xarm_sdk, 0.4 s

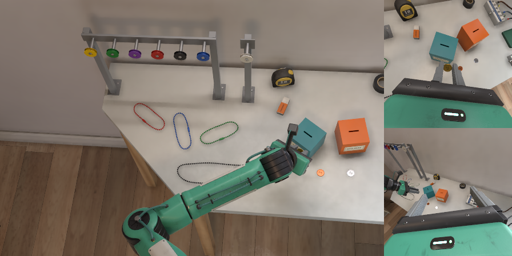R 571 -243 361, 78 49 -40, 56 -83 6, 110. L 641 109 124, 52 -35 -78, -51 -86 4, 22. Camera 6 217 1672, 40 12 -91, 10 -99 -9
right.set_servo_cartesian([571.2, -242.7, 361.4, 171.9, -66.5, 41.2])
right.set_gripper_position(850)
left.set_servo_cartesian([640.5, 109.2, 124.2, 177.2, -38.8, -29.1])
left.set_gripper_position(168)

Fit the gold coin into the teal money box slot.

right.set_servo_cartesian([571.1, -242.5, 361.5, 171.7, -66.5, 41.4])
left.set_servo_cartesian([673.3, 108.0, 144.8, 177.1, -56.2, -31.1])
left.set_gripper_position(0)
